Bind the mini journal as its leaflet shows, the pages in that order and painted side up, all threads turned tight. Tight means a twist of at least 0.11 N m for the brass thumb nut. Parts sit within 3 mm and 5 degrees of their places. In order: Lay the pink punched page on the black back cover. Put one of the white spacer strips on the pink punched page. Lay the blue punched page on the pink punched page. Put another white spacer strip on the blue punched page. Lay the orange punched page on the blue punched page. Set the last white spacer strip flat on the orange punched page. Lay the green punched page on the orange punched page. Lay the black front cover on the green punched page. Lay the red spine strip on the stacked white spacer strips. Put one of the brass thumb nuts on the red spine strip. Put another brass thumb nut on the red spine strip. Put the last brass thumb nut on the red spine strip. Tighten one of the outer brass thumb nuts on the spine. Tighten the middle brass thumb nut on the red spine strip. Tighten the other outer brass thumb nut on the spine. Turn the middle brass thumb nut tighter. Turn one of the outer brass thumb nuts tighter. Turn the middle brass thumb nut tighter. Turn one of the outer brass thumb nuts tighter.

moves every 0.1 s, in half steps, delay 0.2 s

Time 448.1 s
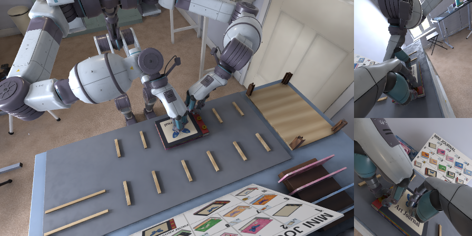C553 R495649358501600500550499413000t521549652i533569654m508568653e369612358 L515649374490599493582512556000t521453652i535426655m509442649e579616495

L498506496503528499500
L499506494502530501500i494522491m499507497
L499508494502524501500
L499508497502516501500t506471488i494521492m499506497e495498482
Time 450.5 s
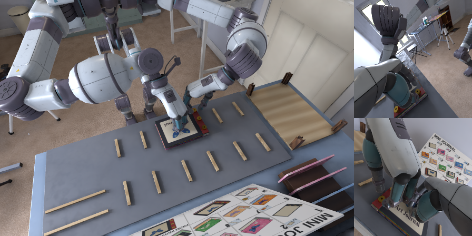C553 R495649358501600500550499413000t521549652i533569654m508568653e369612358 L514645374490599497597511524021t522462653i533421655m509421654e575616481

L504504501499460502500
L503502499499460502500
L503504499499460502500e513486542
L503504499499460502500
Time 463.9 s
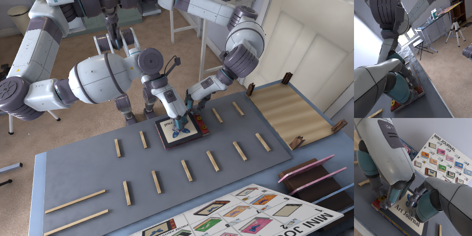C553 R495649358501600500550499413000t521549652i533569654m508568653e369612358 L515649374490599496593511534000t522454653i534425656m508444649e577617487

Lm500498500
Lt500500499i500500499
Lt500503499i500497499m500496500
Lt499507499i500494499m500487502
Lt499508500i499494499m501483504
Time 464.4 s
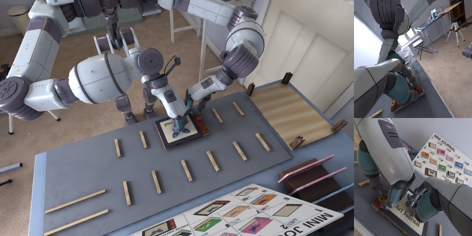C553 R495649358501600500550499413000t521549652i533569654m508568653e369612358 L515649374490599496593511534004t522456653i534423655m508442649e577617487

Lt500505501i500498500m501485504
Lt500501501i500502500m501491503
Li500504500
Lm500498501
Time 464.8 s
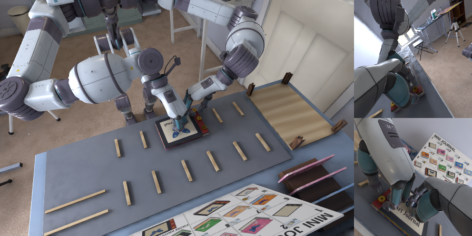C553 R495649358501600500550499413000t521549652i533569654m508568653e369612358 L515649374490599496593511534022t521464653i534417655m509425653e577617487

hold
hold
L499490497502502501500
L498478496
L500474493500496500500
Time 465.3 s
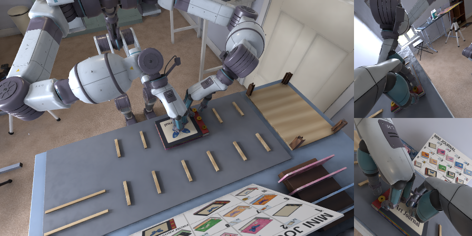C553 R495649358501600500550499413000t521549652i533569654m508568653e369612358 L515649374490599496594511534021t521463653i534421654m509422654e577617487

L504482491501490498500
L507490486500482500500
L508498484500474500500
L509502482500470500500
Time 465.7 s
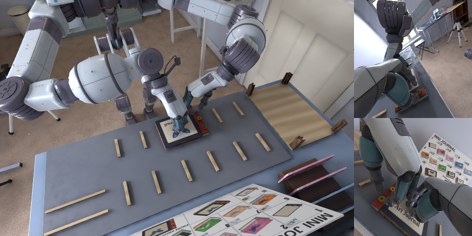C553 R495649358501600500550499413000t521549652i533569654m508568653e369612358 L515644373490599496592510538021t521463653i534421654m509422654e577615486

L508502481500472500500
L509504479499472502500e506490516
L511504481499470502500
L509502482500470500500
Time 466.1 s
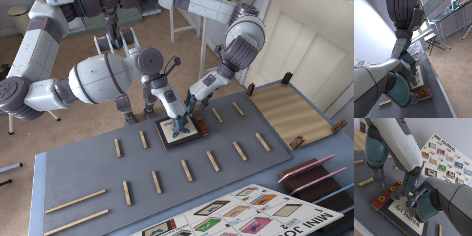C553 R495649358501600500550499413000t521549652i533569654m508568653e369612358 L516643370491599494582510556021t521463653i534421654m509422654e578614488

L507504483500470500500
L508504481498472499500
L509504482498474499500
L507508486500478500500
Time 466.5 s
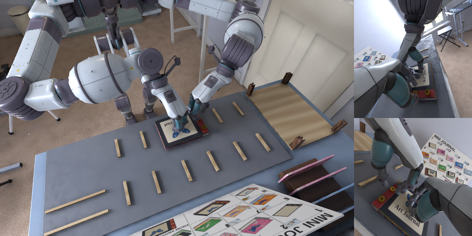C553 R495649358501600500550499413000t521549652i533569654m508568653e369612358 L518643366492599493568511572021t521463653i534421654m509422654e579613491

L507514490500486500500
L503522495500492500500
L502524497
L502524497
